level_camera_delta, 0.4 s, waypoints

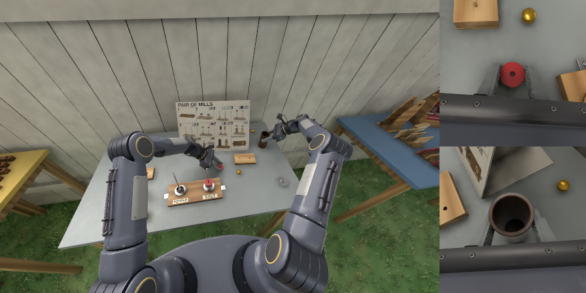R 275 622 651, -66 71 25, 36 0 93, 51. L 0 680 477, 70 71 -7, -11 0 -99, 38. Base. Camera 697, 0 73 68, 100 0 0

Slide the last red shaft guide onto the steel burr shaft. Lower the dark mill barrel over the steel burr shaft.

R500500500500500500490 L500497500500500500490 B500500500
